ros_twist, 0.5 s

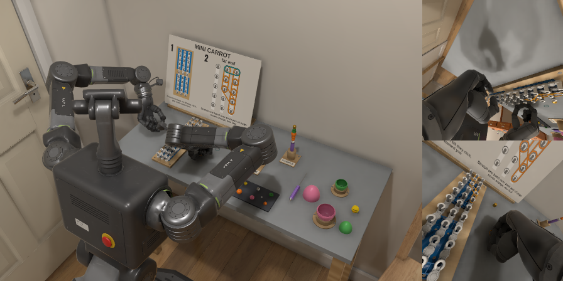R 463 8 1, 1 0 -100, 98 -18 1, 0, tips 18 40 106, 19 51 108, 6 43 72, -10 41 64, -22 39 58. L 479 187 61, -25 -93 -28, 38 -36 85, 1, tips 18 -35 106, 18 -59 108, 6 -43 74, -10 -40 66, -22 -39 59. Base. Camera -419 -680 1132, 59 42 -69, 54 -84 -5

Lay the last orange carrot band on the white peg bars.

right_twist: {linear: {x: 0.000, y: 0.000, z: 0.002}, angular: {x: 0.00, y: 0.00, z: 0.00}}
right_gripper: {position: 0.004}
right_thumb: {thumb_x: 0.000, thumb_y: -0.015, thumb_z: 0.002}
right_index: {index_x: -0.003, index_y: 0.022, index_z: 0.002}
right_middle: {middle_x: 0.000, middle_y: 0.000, middle_z: 0.005}
right_ring: {ring_x: 0.000, ring_y: 0.000, ring_z: 0.005}
right_little: {little_x: 0.000, little_y: 0.000, little_z: 0.004}
left_twist: {linear: {x: 0.000, y: 0.000, z: 0.000}, angular: {x: 0.00, y: 0.00, z: 0.00}}
left_gripper: {position: 0.001}
left_thumb: {thumb_x: 0.000, thumb_y: 0.000, thumb_z: 0.000}
left_index: {index_x: 0.000, index_y: 0.000, index_z: 0.000}
left_middle: {middle_x: 0.000, middle_y: 0.000, middle_z: 0.000}
left_ring: {ring_x: 0.000, ring_y: 0.000, ring_z: 0.000}
left_little: {little_x: 0.000, little_y: 0.000, little_z: 0.000}
cmd_vel: {linear: {x: 0.000, y: 0.000}, angular: {z: 0.000}}
